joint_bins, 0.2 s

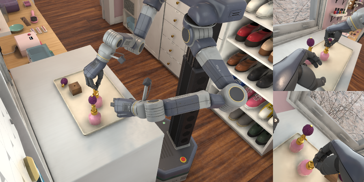R joints -34 43 -11 80 -7 -86 23, 507 134 126, 3 2 -100, 94 35 3, 0, tips 15 43 123, 23 49 124, 6 45 123, -10 42 59, -22 40 54. L joints 90 66 -90 91 118 -67 -15, 411 277 138, -24 -67 -70, -94 34 0, 35, tips 15 -22 124, 23 -72 126, 6 -72 125, -10 -40 66, -21 -39 59. Torso joints 767. Base. Camera 623 983 936, -25 -67 -70, -95 32 3

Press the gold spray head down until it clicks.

128 132 128 130 129 122 127 1 128 130 127 128 127 127 128 127 128 128 128 127 128 128 127 129 128 128 128 128 128 128 92 128 128 128 128 128 128 128 128 128 128 128 128 128 128 128 128 128 128 128
